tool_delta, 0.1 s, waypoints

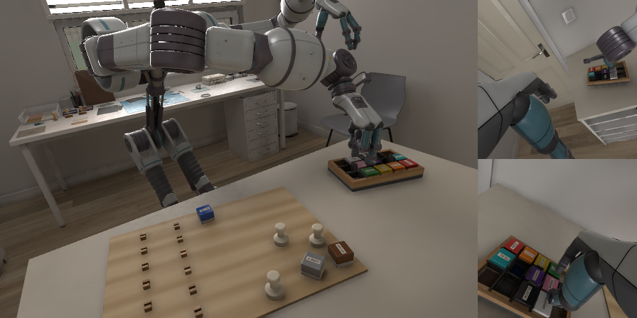R 306 356 674, 0 100 -5, 20 -5 -98, 21, tips 21 29 153, 23 87 155, 9 55 81. L 332 102 1063, 0 100 0, -70 0 71, 119, tips 22 14 152, 30 -130 154, 6 -130 154. Camera 425, -4 44 89, 100 10 0

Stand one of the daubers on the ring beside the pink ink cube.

R480518474501501499496t500502500i500499499m500500507 L500501500
